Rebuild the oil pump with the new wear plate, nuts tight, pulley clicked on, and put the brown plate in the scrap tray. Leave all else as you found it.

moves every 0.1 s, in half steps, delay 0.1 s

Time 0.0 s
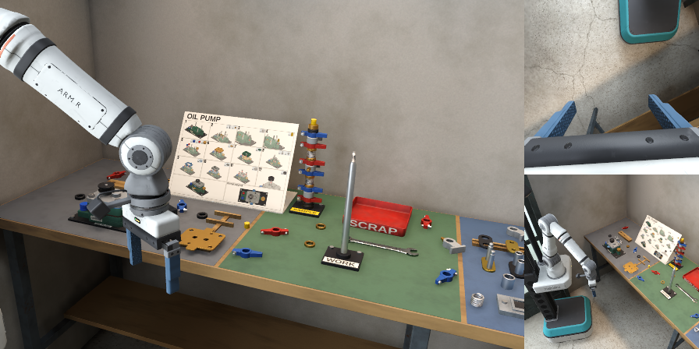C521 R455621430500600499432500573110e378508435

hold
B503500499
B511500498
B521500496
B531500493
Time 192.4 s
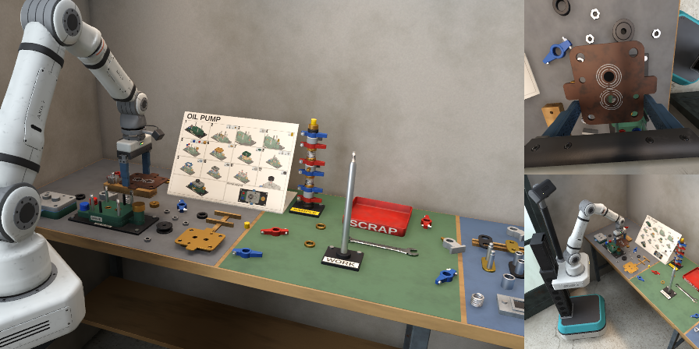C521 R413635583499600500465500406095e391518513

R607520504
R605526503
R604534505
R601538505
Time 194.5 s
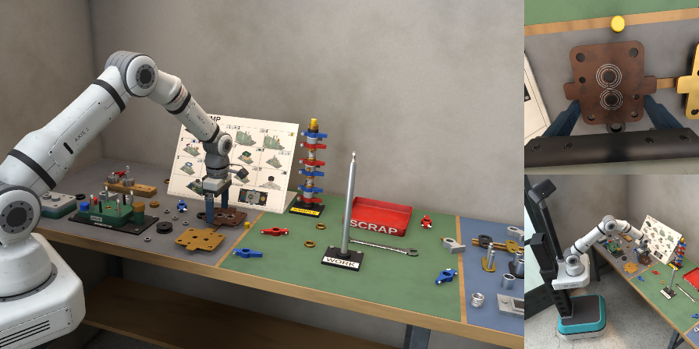C521 R470664585500600500465500406097e425546528

hold
R500496500
R500480500
R498462499
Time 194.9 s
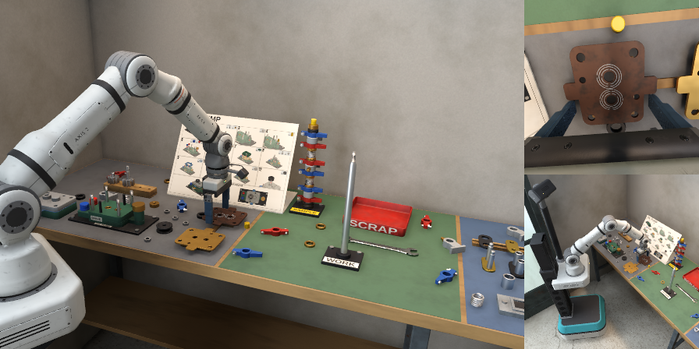C521 R471664585500600500465500406110e425546528

R496456492
R491460481
R485470462
R477476442
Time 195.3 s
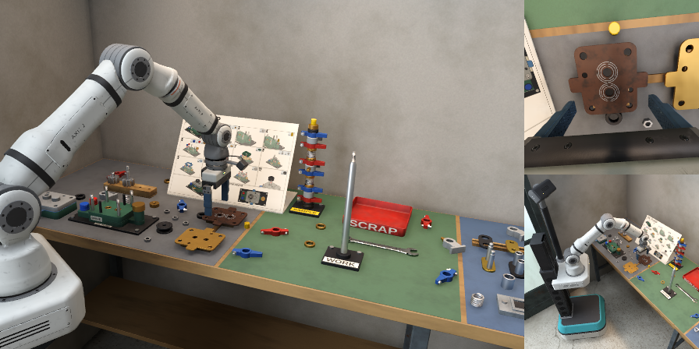C521 R470656583500600500465500406110e423541525

R467478421
R461474409
R460472404
R460474406
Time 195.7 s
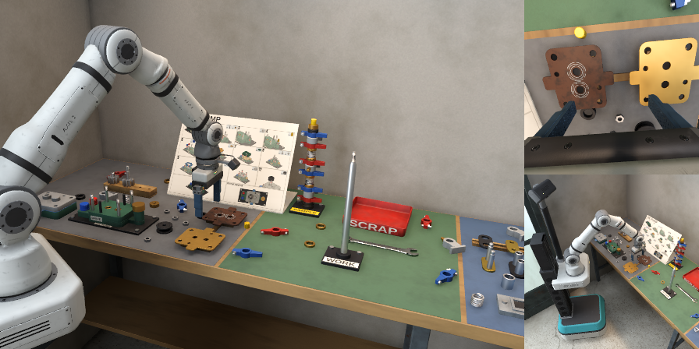C521 R464651569500600500465500406110e418530515

R467478418
R471484436
R482502456
R489518473
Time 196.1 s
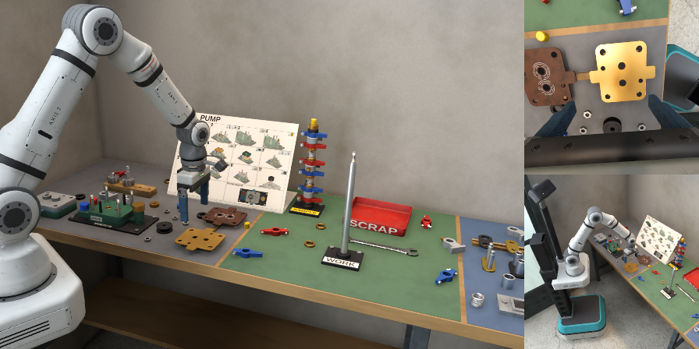C521 R456647552500600500465500406110e412520504

R496518488
hold
hold
hold
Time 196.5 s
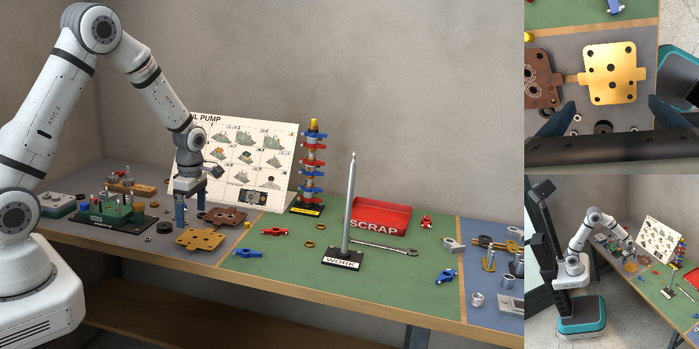C521 R455649548500600500465500406110e413520503

R501518498
R503536495
R503552495
R502556497
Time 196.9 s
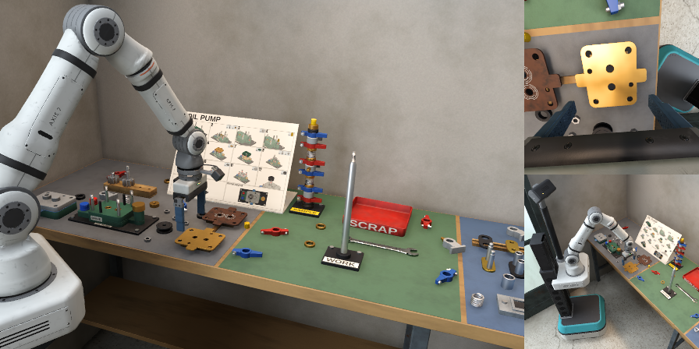C521 R455653548500600500465500406110e414521505

R500550500
R502538501
R500520500
hold
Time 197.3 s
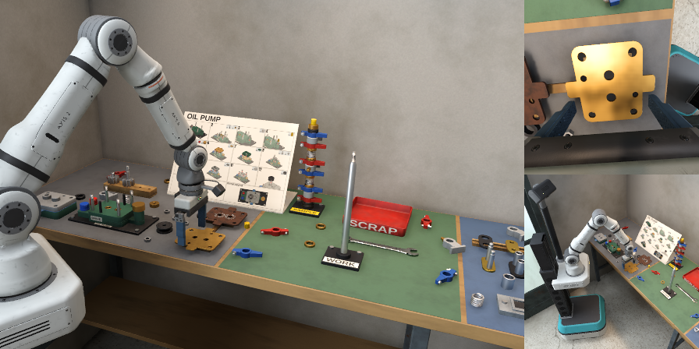C521 R456663547500600500465500406110e419527510

R500500500
R500500500
R500500500500500500460
R500500500500500500460
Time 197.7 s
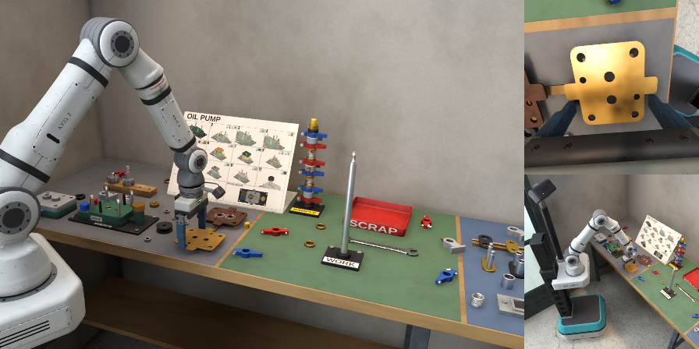C521 R456664548500600500465500406110e420527510

R500498500500500500460
R500500500500500500460
R500500500500500500490
R500500500500500500490
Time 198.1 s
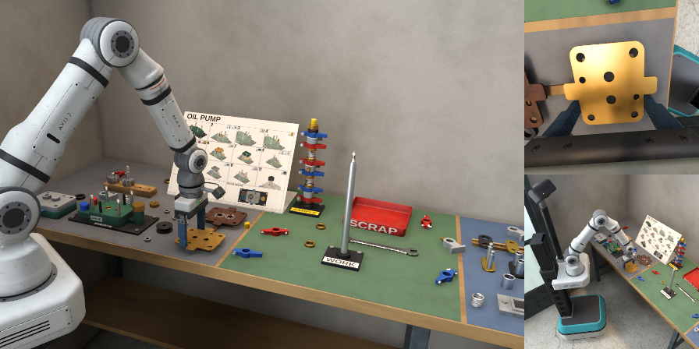C521 R456664547500600500465500406095e420527510

R500496500500500500490
R500480500
R498462499
R490452503501500498500
R478450511
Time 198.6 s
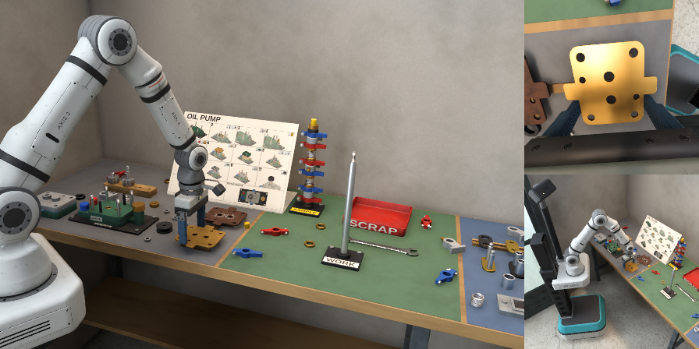C521 R456661547499600500465500406095e418525508

R456452521
R436452529
R420448537
R411446543
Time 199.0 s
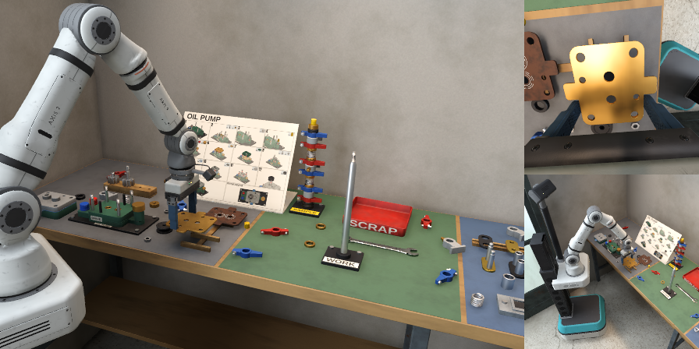C521 R447651551500600500465500406095e410520506

R406446544
R403450544
R401458548
R400468549
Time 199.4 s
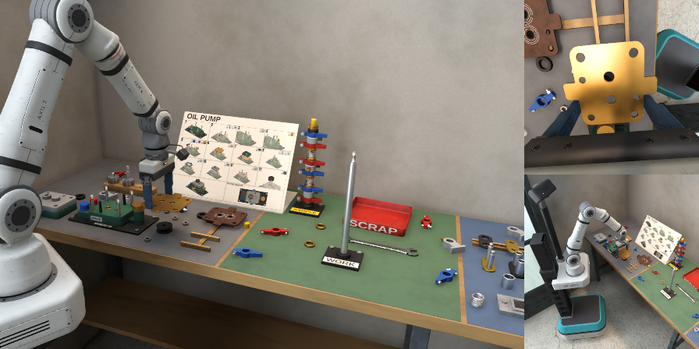C521 R429641560501600500465500406095e397514503

R397480550
R397488550
R396496552
R398502548
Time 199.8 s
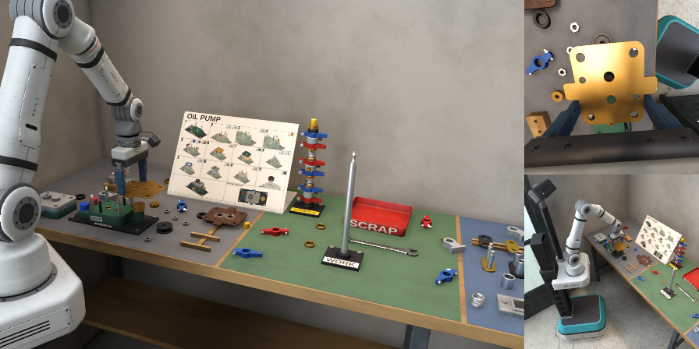C521 R408636571501600500465500406095e387513505

R410504542
R427506534
R451516524
R471526517
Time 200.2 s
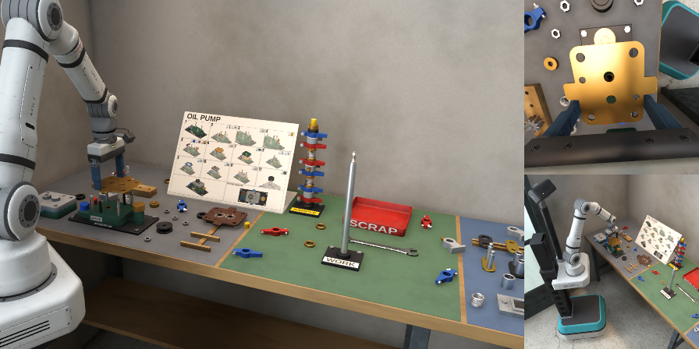C521 R389637579501600500465500406095e380515511

R488520506
hold
hold
hold
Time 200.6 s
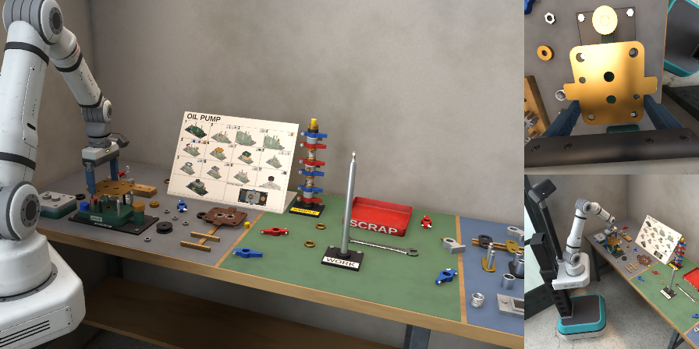C521 R386641582500600500465500406095e379517514

hold
R502506501
R503516500
R501522498498498499500
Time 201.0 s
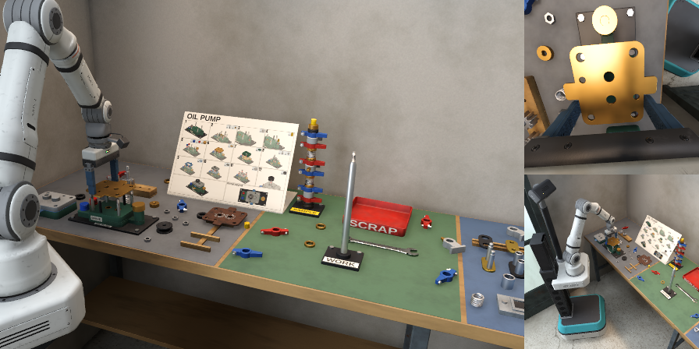C521 R386642582500600500465500406095e379518514

R501520498
R500516500
R500516500
R500518500
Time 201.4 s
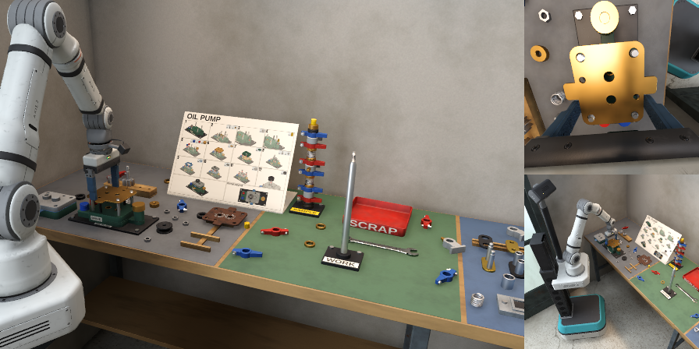C521 R386647582500600500466500406095e380519518

R500518500
R500522500
R500524500
R500522500
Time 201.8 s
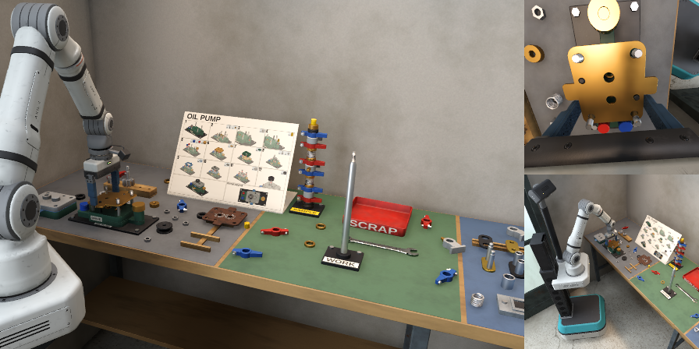C521 R386651582500600500466500406095e380521520

R500522500
R500522500
R500520500
R500510500
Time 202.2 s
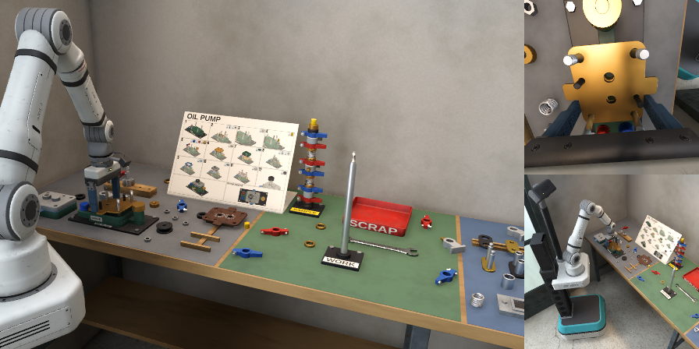C521 R386657582500600500466500406096e380524524

hold
hold
hold
R502502501500500500515
